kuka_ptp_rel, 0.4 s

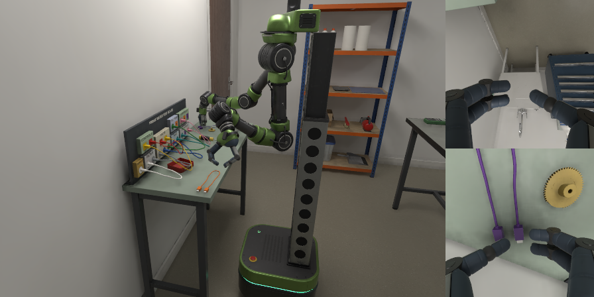R joints 22 30 63 -20 -56 -139, 665 -472 891, 9 6 -99, -58 82 0, 26, tips 0 -22 129, 12 21 130, -12 22 130. L joints 36 -13 137 -59 -115 -65, 252 516 1051, 13 58 -80, -98 21 -1, 26, tips 0 22 130, 12 -21 130, -12 -21 130. Torso joints 702. Base. Camera -20 1518 1544, 23 -90 -37, -97 -25 0

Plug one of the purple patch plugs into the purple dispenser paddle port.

R: PTP_REL {A1 0.11, A2 0.85, A3 -4.71, A4 -0.92, A5 3.67, A6 1.55}
R: GRIP(26.3)
L: GRIP(26.5)
